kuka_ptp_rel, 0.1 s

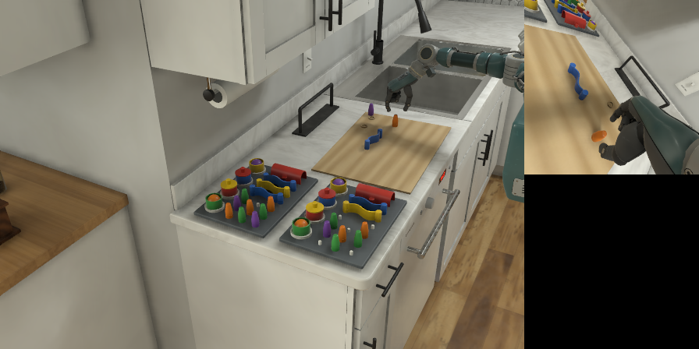R joints 78 71 -80 61 115 -60 -49, 583 -497 84, 1 0 -100, 86 51 1, 28, tips 15 17 124, 15 77 125, 6 43 74, -10 41 66, -21 39 59. Torso joints 736. Base. Camera -31 1332 955, 48 -71 -52, -84 -53 -5

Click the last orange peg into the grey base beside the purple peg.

GRIP(28.1)
